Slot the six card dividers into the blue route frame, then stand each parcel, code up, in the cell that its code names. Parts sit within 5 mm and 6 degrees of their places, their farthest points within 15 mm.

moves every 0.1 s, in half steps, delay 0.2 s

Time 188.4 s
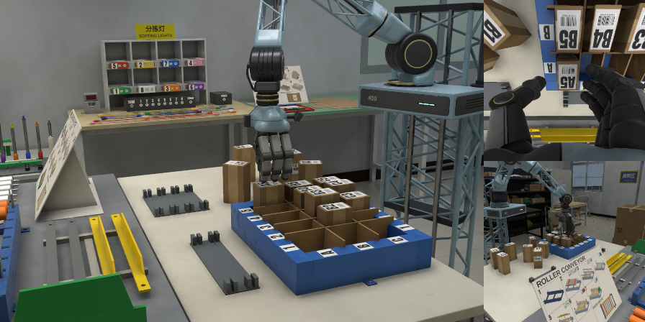C515 R515594581500600499527499404074t500451676i530548678m500548678r470548678e539452669

R522486612502570499500e555436547
R522492607500566500500
R521496595502558499500
R518500581502550499500
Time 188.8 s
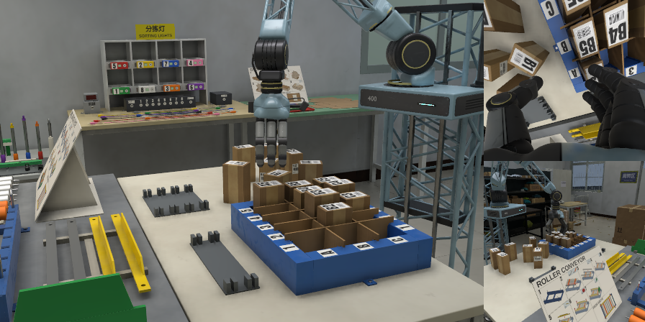C515 R519589601500600499485499401081t500447676i530551678m500551678r470551678e549438678

R516504568502542499500
R512508555502532499500
R506512539502524499500
R504522521502514499500
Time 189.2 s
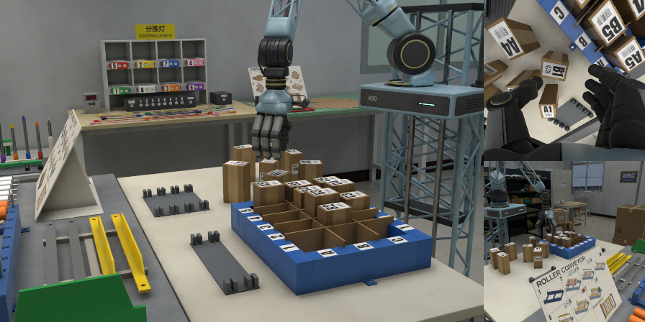C515 R522589617500600499452499412081t500447676i530551678m500551678r470551678e558430682

R502530508
R503530501500500500500
R501522502e485514496
R500510500
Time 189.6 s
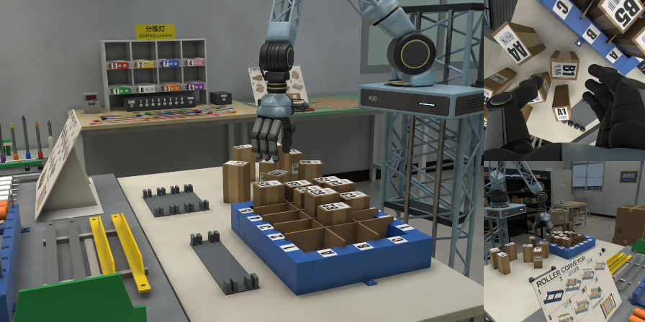C515 R524593624500600500440500420081t500447676i530551678m500551678r470551678e558430682

R500504500
hold
hold
R500510500
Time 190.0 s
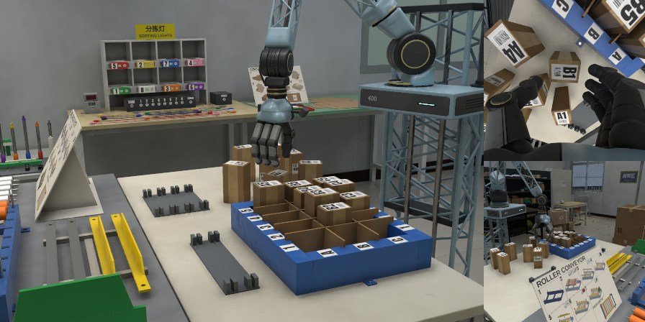C515 R524596624500600500440500420081t500447676i530551678m500551678r470551678e556432681

R500524500
R501540497
R501550497
R500552500
